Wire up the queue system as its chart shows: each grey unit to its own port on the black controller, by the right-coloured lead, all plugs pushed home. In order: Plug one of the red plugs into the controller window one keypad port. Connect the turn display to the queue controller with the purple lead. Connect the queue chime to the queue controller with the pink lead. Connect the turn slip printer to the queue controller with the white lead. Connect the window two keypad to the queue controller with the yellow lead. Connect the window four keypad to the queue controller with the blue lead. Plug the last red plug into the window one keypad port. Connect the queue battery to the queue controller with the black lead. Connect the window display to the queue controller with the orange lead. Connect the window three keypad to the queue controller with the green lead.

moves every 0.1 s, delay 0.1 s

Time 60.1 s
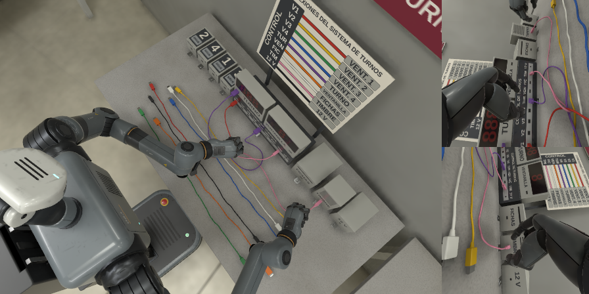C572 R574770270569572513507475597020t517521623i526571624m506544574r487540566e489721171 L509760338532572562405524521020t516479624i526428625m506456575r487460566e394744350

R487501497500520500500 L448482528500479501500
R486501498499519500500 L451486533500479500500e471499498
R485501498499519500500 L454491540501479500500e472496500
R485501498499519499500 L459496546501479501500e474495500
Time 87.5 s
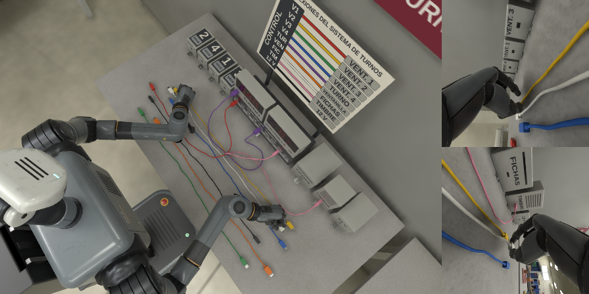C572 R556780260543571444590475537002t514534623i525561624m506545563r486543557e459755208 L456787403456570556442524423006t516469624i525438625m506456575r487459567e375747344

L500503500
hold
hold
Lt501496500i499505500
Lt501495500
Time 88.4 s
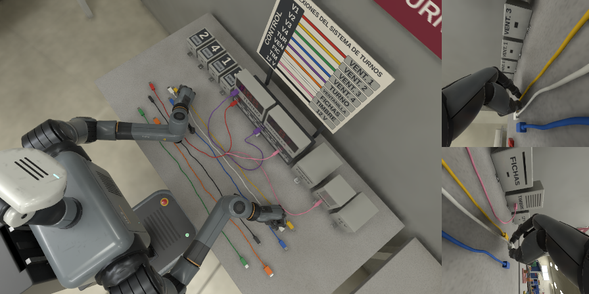C572 R556780260543571444590475537002t515534623i525561624m506545563r486543557e459755208 L456788403456570556442524423000t516463624i524445626m506456575r487459567e375747344

Lt500495500i499507498
Lt500494500i499507498
Lt500493499
Lt501496499i500504499
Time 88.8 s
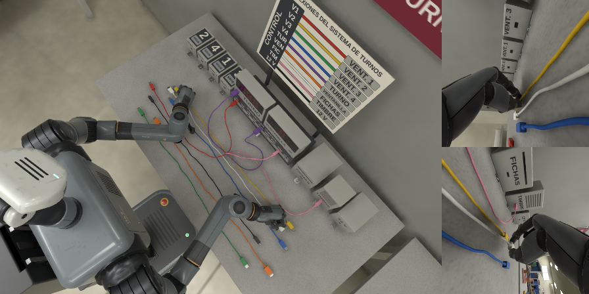C572 R556780260543571444590475537002t515534623i525561624m506545563r486543557e459755208 L456788403456570556442525423000t516461625i524447626m506456575r487459567e375747344

L501500501t501491497i499510497m500500498r500500498
L505500504500501500500m500500497r500500497
L509499507500502500500
L513499510500503500500m500500497r500500497e508496509
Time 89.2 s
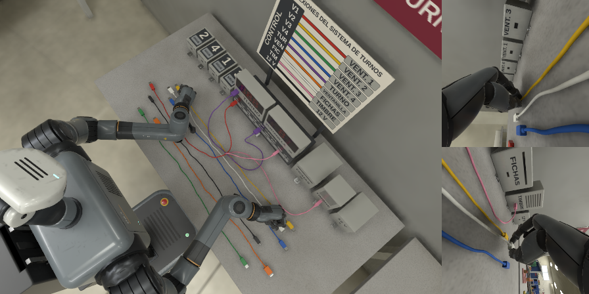C572 R556779260543571444590475537002t515534623i525561624m506545563r486543557e459755208 L457788404456570556441524423000t516460624i524448625m506456573r487459565e376747344

L515499512500504500500m500500497r500500497
L514499511500504500500t501491497m500500497
L510499509500503500500m500500497r500500497
Lt501490497m500500497
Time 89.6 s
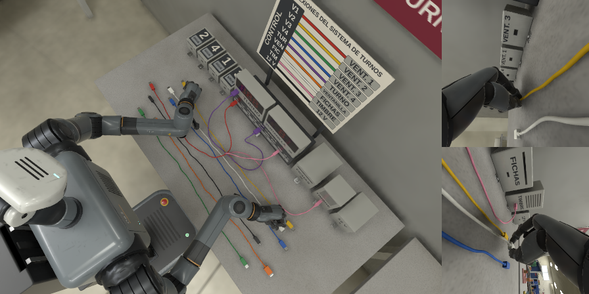C572 R556780260543571444590475537002t515534623i525561624m506545563r486543557e459754208 L463788409459570558437524426000t516460624i524448625m506456569r487459562e380745348

L501500501i499510496m500500497r500499498
Lr500499498
hold
Lt501490497i499511496m500500499r500499499
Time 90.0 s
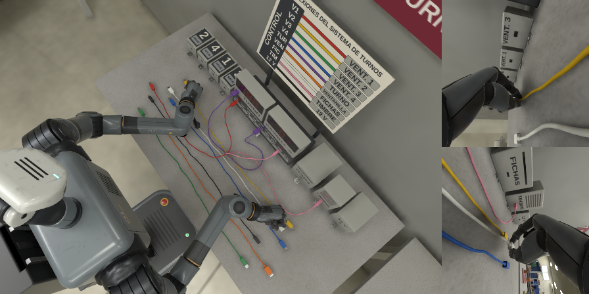C572 R556780260543571444590475537002t515534623i525561624m506545563r486543557e459754208 L464788409459570558436524427000t516459624i524447625m506456566r487458559e381745348

Lt501491497i499510496
Lt501500499i500502499m500500502r500500502
Lt501513500i501485501m500500506r500502506
Lt502520500i502481500m500501508r500502507
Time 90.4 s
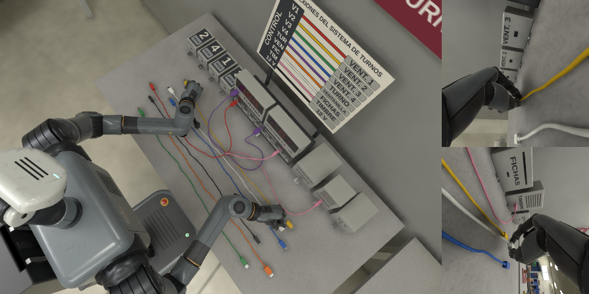C572 R556780260543571444590475537002t515534623i525561624m506545563r486543557e459754208 L464788409460570558436524427000t515459624i524447625m506456567r487458559e381745348

Lt501520500i502481499m500500507r500501506
Lt500512500i501490499
Lt501508500
Lt501506500
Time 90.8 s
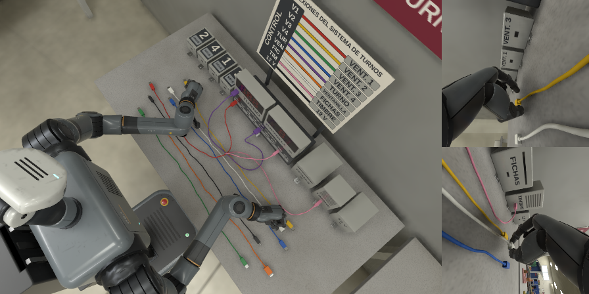C572 R556780260543571444590475537002t515534623i525561624m506545563r486543557e459754208 L464788409460570559436524427018t516477623i526428625m506456575r487460566e381745348

Lt502506500
hold
L499498500t502505501
L499488500
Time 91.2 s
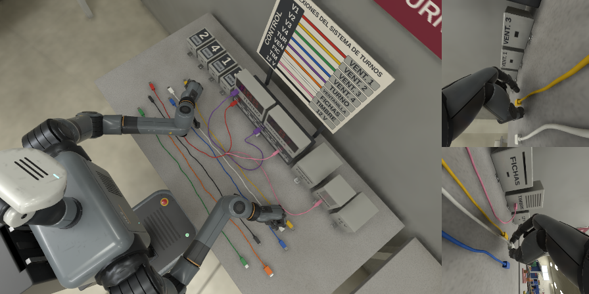C572 R556780260543571444590475537002t515534623i525561624m506545563r486543557e459754208 L464788409460570559436524427021t516479623i526428625m506456575r487460566e381745348

L494480500
L479481500500498499500t500498500
L465487500500497500500t499496500
L459494500500497500500
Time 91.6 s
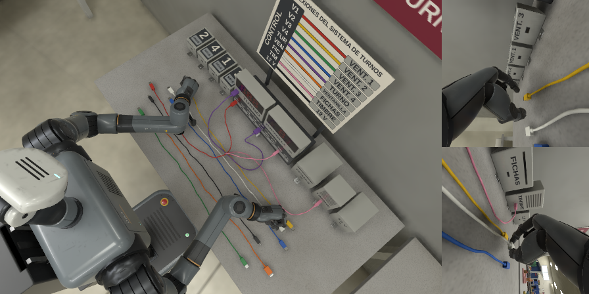C572 R556780260543571444590476537002t515534623i525561624m506545563r486543557e459754208 L458781409459571558438525426024t518482624i526428625m506456575r487460566e376744348

L463499500500497500500
L474501499e478494498
L484501500
L493500500500499501500
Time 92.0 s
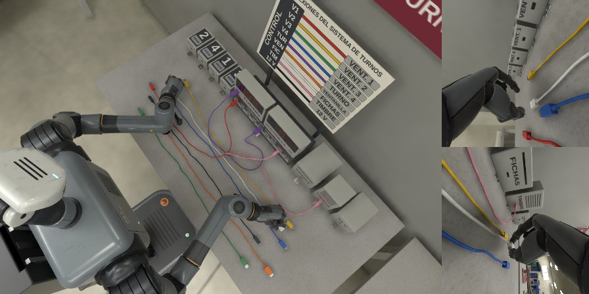C572 R556779260543571444590475537002t515534623i525561624m506545563r486543557e459755208 L444780409458571557440525424021t517479624i526428625m506456575r487460566e363742347

hold
hold
hold
L499507499t500496500i500504500
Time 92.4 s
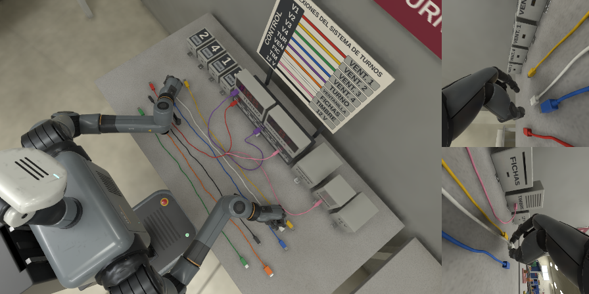C572 R556780260543571444590475537002t515534623i525561624m506545563r486543557e459755208 L443780409457571556440524424020t517479624i526428625m506456575r487460566e362742347

L499513499500499499500t500495500i499505500
L499516499t500495500
L499516500
L499514500t501493499i500506499m500500498r500500498
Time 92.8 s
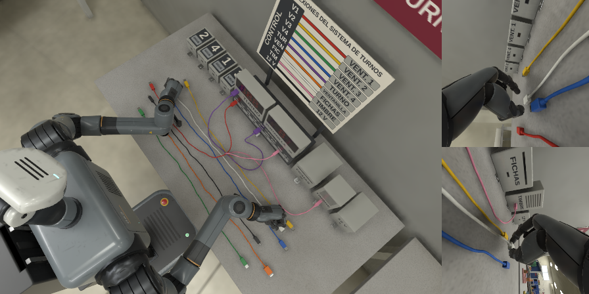C572 R556780260543571444590475537002t515534623i525561624m506545563r486543557e459755208 L443785408457571556441525423013t517474624i525432625m506456575r487460566e362742345

L500511500t500499500i500502500m500500501r500500501
L501506500i500501500m500500501r500500501
L500504500t501503501i500498501m500500501r500500501
Lt503504501
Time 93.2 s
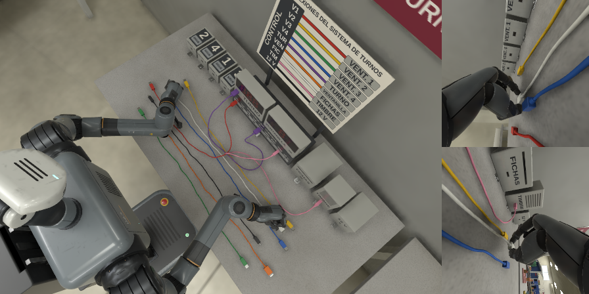C572 R556779260543571444590475537002t515534623i525561624m506545563r486543557e459754208 L443788408457571556441525423009t514471623i525435625m506456575r487460567e363743345

Li500499500
Lt504505501
Lt503498501i499505500
Lt503496501
Li499506500
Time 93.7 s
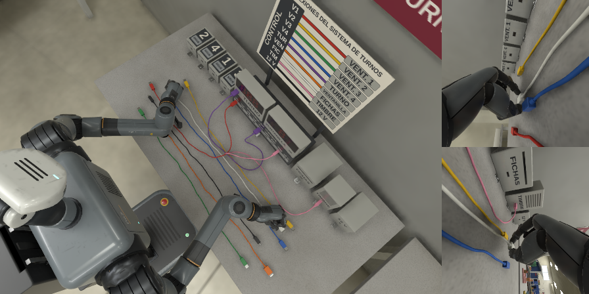C572 R556780260543571444590475537002t515534623i525561624m506545563r486543557e459755208 L443788408457571556441525423008t514471623i525436625m506456575r487460567e363743345

Lt502494500i499507500
Lt503493500i500505500
Lt503494498i500505498
Lt504489496i499511495m500500497r500500497
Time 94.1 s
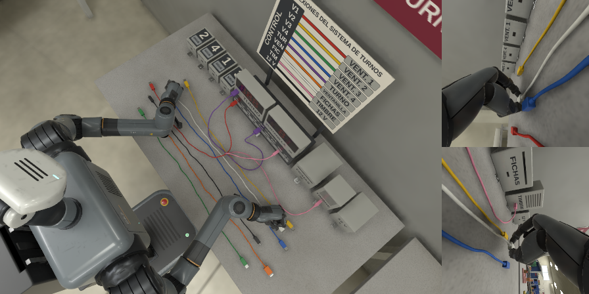C572 R556780260543571444590475537002t515534623i525561624m506545563r486543557e459755208 L443788408457571556441525423003t514468624i525440626m506456575r487460567e363743345

Lt505483494i499516493
Lm500500497r500500497
Lm500500497r500500497
Lm500500497r500500497
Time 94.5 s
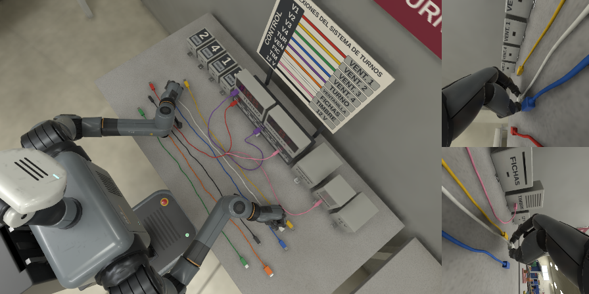C572 R556780260543571444590475537002t515534623i525561624m506545563r486543557e459755208 L443789408457571556441525423002t514467623i525441625m506456572r487460564e363743345

Lm500500497r500500497
L499501500
L499498500m500500497r500500497
L499494500
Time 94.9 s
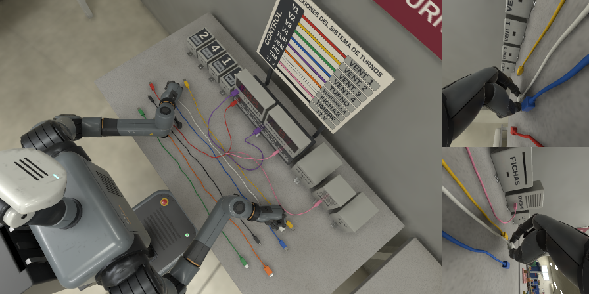C572 R556780260543571444590475537002t515534623i525561624m506545563r486543557e459755208 L443788408457571556441525423002t514466623i525441625m506456569r487460560e363743345

L500488500t504487496i499513495m500500497r500499497
L500485500t503492498i499508497m500500497
L500485500t503493498r500499499
L500488500m500499499r500499500
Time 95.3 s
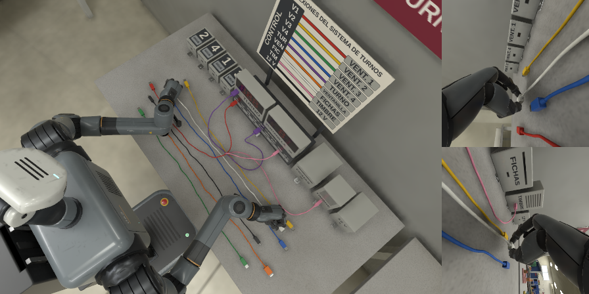C572 R556780260543571444590475537002t515534623i525561624m506545563r486543557e459755208 L443783408457571556441525423002t514467623i525440625m506456564r487459557e362742345

L499493501r500499500
Lt503492498
L500500500
hold
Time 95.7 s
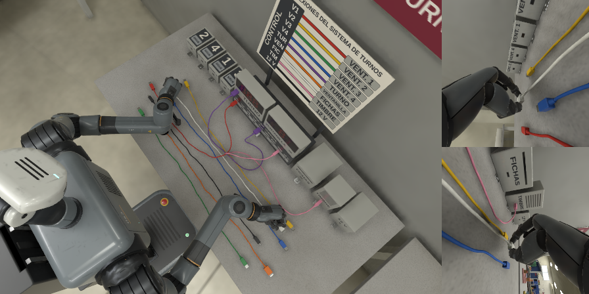C572 R556780260543571444590475537002t515534623i525561624m506545563r486543557e459755208 L442781409457571556441525423003t515468623i525441625m506455564r487458557e361742345

R500498500500499500500 L501497498e500498503
R498491502501496501500 L503487495500502500500
R497485505501492501500 L508476489500505500500
R498480512502488501500 L516468476500509500500
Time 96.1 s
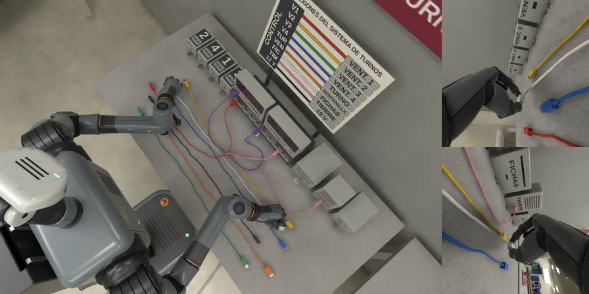C572 R555777261544571446588476541002t515534623i525561624m506545563r486543557e459754208 L444777407458571557439525424003t515468623i525441625m506455564r486458557e361741346

R499481515502486501500 L523465466500513500500
R501488514502483502500e507495483 L528469458500517500500i499508498e501498504
R502496511501480502500 L531473455500520500500t502490498i499509497e503498506
R503498510501479502500 L532475454500521500500t502488497i499511496m500500499e507500505
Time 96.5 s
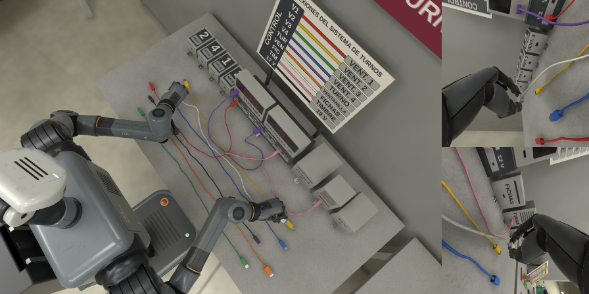C572 R555771267554574459577477560002t515534623i525561624m506545563r486543557e460753202 L455764392471571564424524439003t515468623i525440625m506455564r486458557e361741347

R503498511501480502500 L532476454500520500500t503487496i499513495e511502504
R504499512501480502500 L533480453500520500500t503485496i499514495e515503503
R505499514501480502500 L534485452499521500500t504484495i499515494e517504503
R506500514502480502500 L535492452499521500500r500499499e519505502
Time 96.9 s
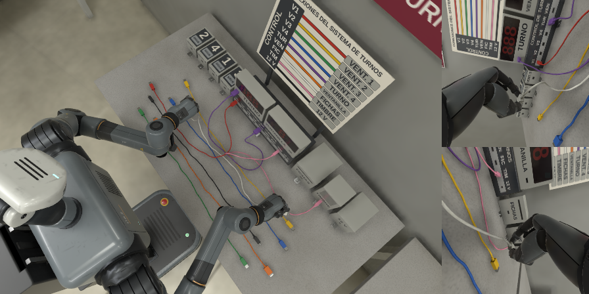C572 R557770273562575477556479580002t515534623i525561624m506545563r486543557e465749193 L470754371492571570409524466002t514467623i525441625m506455563r486458557e366741349

R507499515502479502500 L536497452499521499500i499516494e522505502
R507499514501479501500 L539503455500521499500e524504502
R507499515501480502500 L544508461500521500500e527502503
R507500515501480502500 L550513470499522500500e529499506
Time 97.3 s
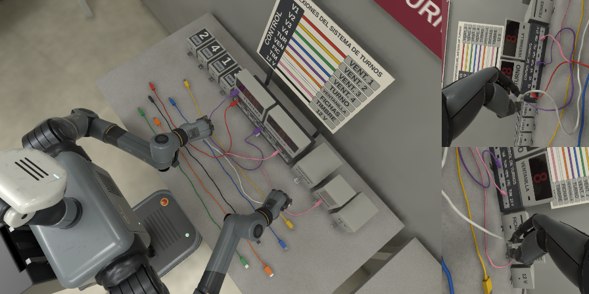C572 R559770281564577498529479593002t515534623i525561624m506545563r486543557e475742185 L487754351514571569403524495002t513466623i525441625m506455563r486457556e375744350

R508499514502479502500 L553518478499522500500e530497509
R508500513502479502500 L555521483499521500500e531495509
R508499512501480502500 L555522485499521499500e533492509
R508499512501480502500 L555522486499521499500
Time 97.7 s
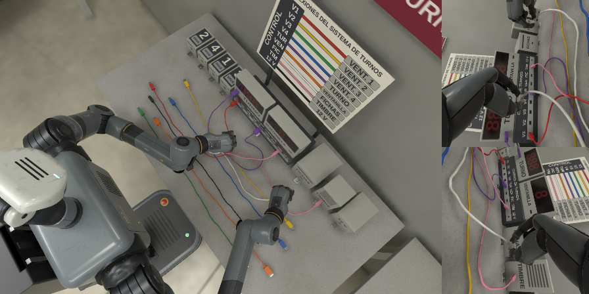C572 R562770288559578519499478597002t515534623i525561624m506545563r486543557e491729179 L511761341535571561406524525002t513466623i525441625m506455563r486457556e389743353

R510500512502481501500 L555522488499521500500
R516502515503485497500 L554521493499521500500
R519503518504488494500 L550519499499518500500
R515504515504491494500 L537513508499511499500
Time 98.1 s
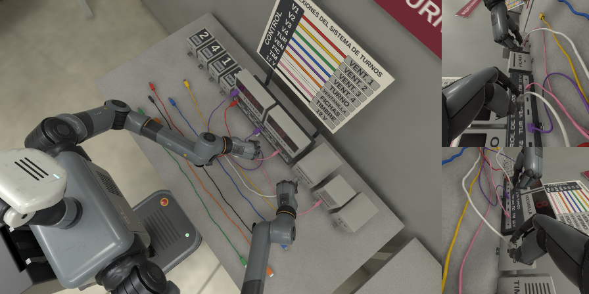C572 R566771295554576535474475593002t515534623i525561624m506545563r486543557e508711182 L535770337551571548418524552002t513466623i525441625m506455563r486457556e406738355

R511502508503494495500 L523508511499506499500
R504501503 L511504508
L504500505t506485496i499515494
Lt505490497i499511496
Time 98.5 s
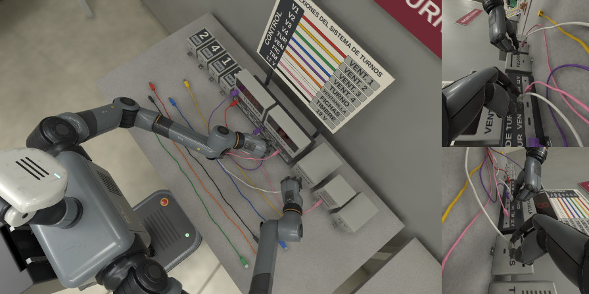C572 R571772299556572542466474590002t515534623i525561624m506545563r486543557e514706188 L545773339555571543422525558002t513466623i525441625m506455563r486457556e415734355

R500500500t503514495i499489496 Lt505493498i499508497
L500501501r500501501
Li499507497
R500499500500499499500 Lm500500501
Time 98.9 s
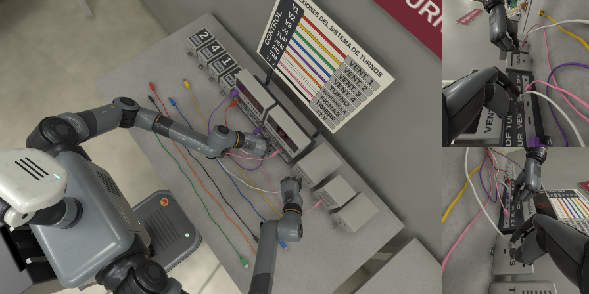C572 R571772299555572542466474590001t515535622i525561624m506545563r486543557e514706188 L545773340555571543422525558003t515468623i525441625m506455563r486457556e415734355

hold
R500500500500500500500
hold
R500501500 L500502500
R500506500 L500506500
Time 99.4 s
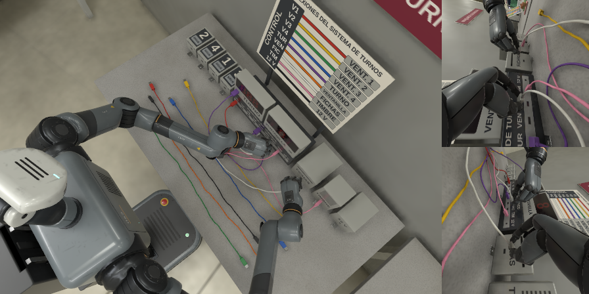C572 R571772299556572542465474590001t515536622i525562625m506545563r486543557e514706188 L545773340555571543422525558003t516467623i525440625m506455564r486458557e415734355

R501511500 L499511500t501492499
R501513500 L499513500
R502512501t504512496i499487495 L500513501
R501509502 L502509501
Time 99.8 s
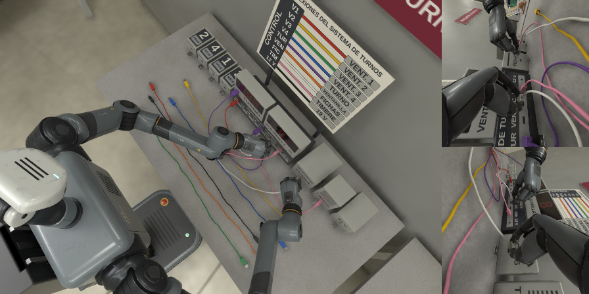C572 R571776299556572542465474590001t515536622i525562625m506545563r486543557e514708189 L544777340555571543422525558003t515468624i525440625m506455564r486458557e415736353

R502505503 L503506501
R502502503 L504503501
R502501503 L504501502
hold
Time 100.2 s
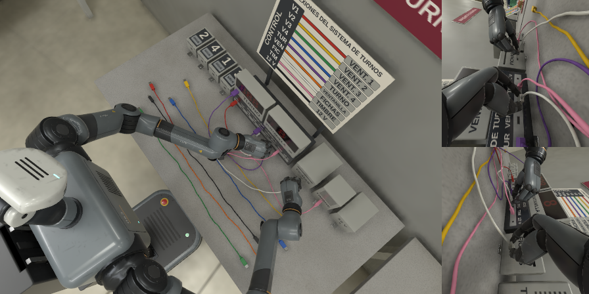C572 R572779300556572542465474590001t515535622i525561624m506545563r486543557e515709192 L546781341555571543422525558003t514467624i525440625m506455564r486458557e416737351

R500500501 L501500500
hold
hold
hold
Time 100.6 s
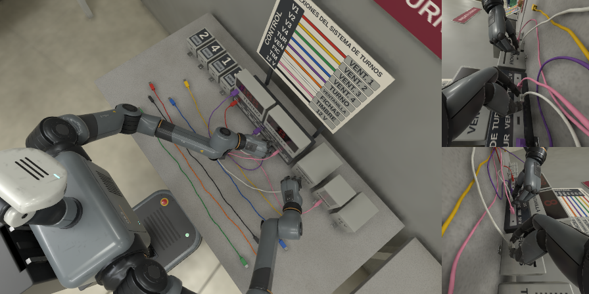C572 R572779300556572542466474590001t515535622i525561624m506545563r486543557e515710192 L546781341555571543422525558003t514467624i525440625m506455564r486458557e417737350

R501501501502500501500 L501500500501499501500
R502502501503500502500 L502501500503498503500
R502502502 L504502501
R502502502 L504501501
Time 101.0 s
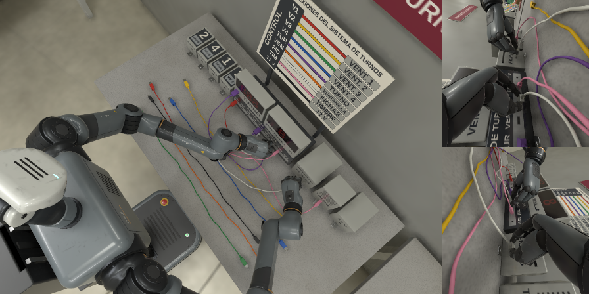C572 R573780301554572544466471589001t515535622i525561624m506545563r486543557e515710193 L547781341553572546421522557003t514467624i525440625m506455564r486458557e419736350

R501501503 L503501501
R502499502 L502500502
R502499502 L502500502
R503500502 L503501503t502490497i499509498
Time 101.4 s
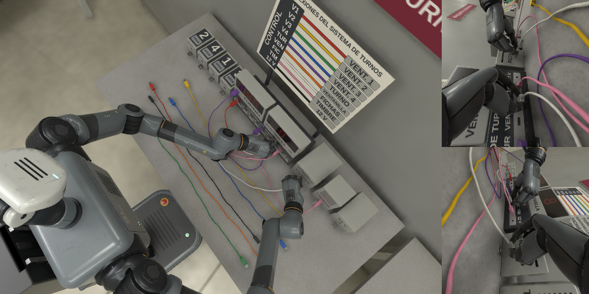C572 R573780302554571544466471589001t515535622i525561624m506545563r486543557e516710194 L548781341553572546421522557003t514468624i525441624m506455564r486458557e419736350

R503502502 Lt503488496i499510497m500500499
R504502502500501500500 L504502503500499500500t503486495i499511496
Lt503485495i499513495
Lt503484495i499514495
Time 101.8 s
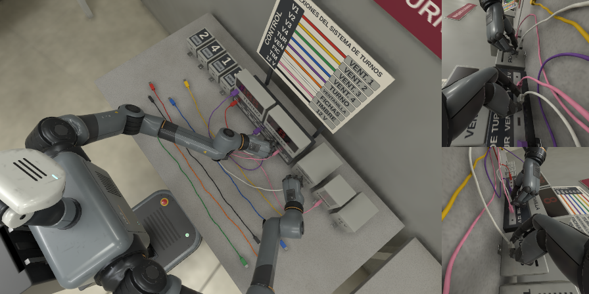C572 R574780302555571544467471590001t515535622i525561624m506545563r486543557e516710195 L549781342552572546420522556003t514468624i525441625m506455564r486458557e420736349

L502501503t504483495r500499499
hold
hold
R504501502499499499500 L503502504500501499500
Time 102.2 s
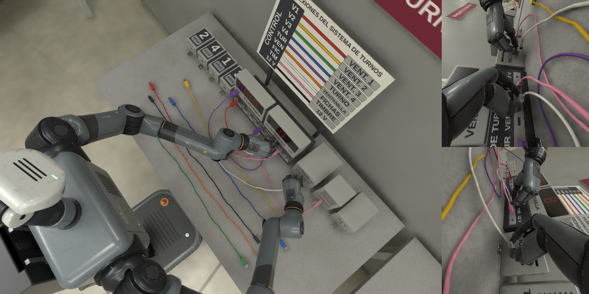C572 R574780302555571544467471590001t515535622i525561624m506545563r486543557e516710195 L549781342552572546420522556002t514467623i525441625m506455563r486457556e420736349

R505502503 L503503505499501498500
R505502504 L504503506
R506503505 L506503507
R507503504 L507503507500499500500
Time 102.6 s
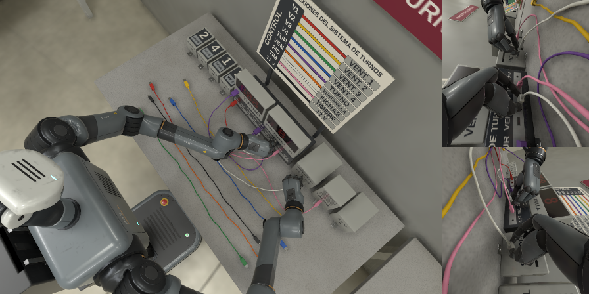C572 R574780302555571544466472589002t516535622i525561624m506545563r486543557e517709196 L549781342554571545421524557002t514467623i525442625m506455563r486457556e420736349

R507503504500501500500 L506504507
hold
hold
hold
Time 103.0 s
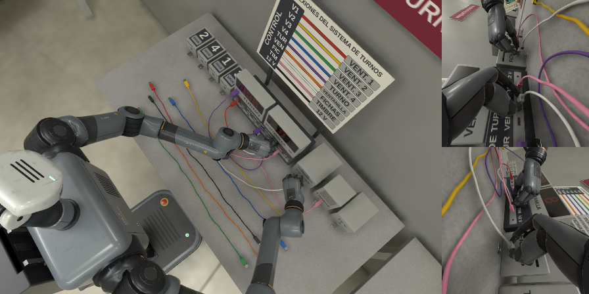C572 R574781303555571543466471590002t516534622i525561624m506545563r486543557e517710196 L549781342554571545421524557002t515467623i525442625m506455563r486457556e420736348

R504501502t501510497i499491497 L503502503t502487496i499511496
R502500500t501503499i500497499 L501501501t501496499i500504499
R501501500t500499500i500501500 L501501501t500501500i500499500
R501501501499500499500t500499500i500501500 Lt501501500
